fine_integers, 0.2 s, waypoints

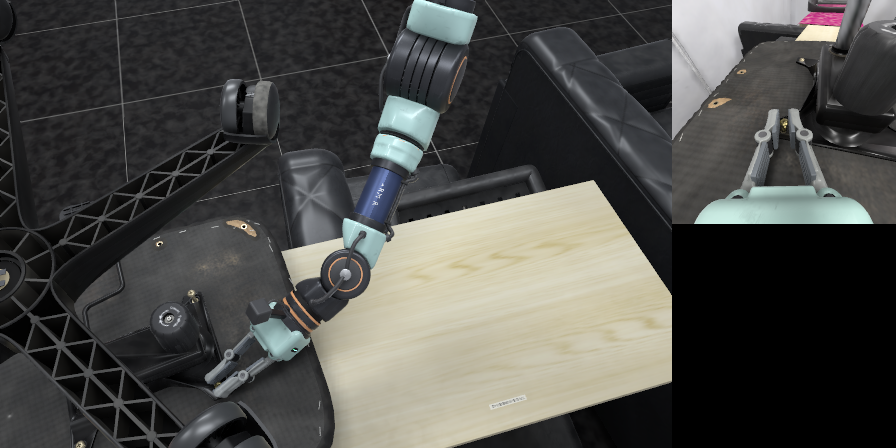R 372 521 100, 76 56 -34, 59 -80 1, 11. Base. Camera 213 749 852, 0 -55 -84, -100 1 0
37208,52132,9984,-21984,-7304,-15467,1122,0,0,0

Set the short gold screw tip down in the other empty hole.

37209,52132,10284,-21990,-7307,-15465,17,1,0,0
